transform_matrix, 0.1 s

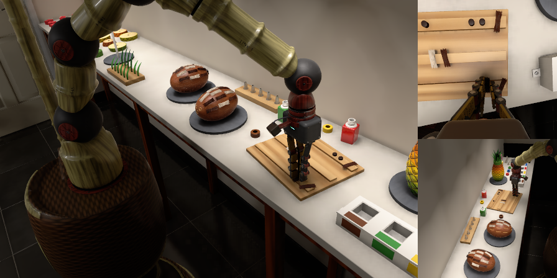R 526 -342 889, 0 -3 -100, 1 -100 3, 11. Base. Camera 48 -921 1510, 30 77 -55, 90 -43 -11
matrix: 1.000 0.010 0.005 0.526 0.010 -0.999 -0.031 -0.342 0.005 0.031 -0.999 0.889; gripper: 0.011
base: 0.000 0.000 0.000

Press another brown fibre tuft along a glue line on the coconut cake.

matrix: 1.000 0.010 0.006 0.526 0.010 -0.999 -0.033 -0.341 0.005 0.033 -0.999 0.888; gripper: 0.009
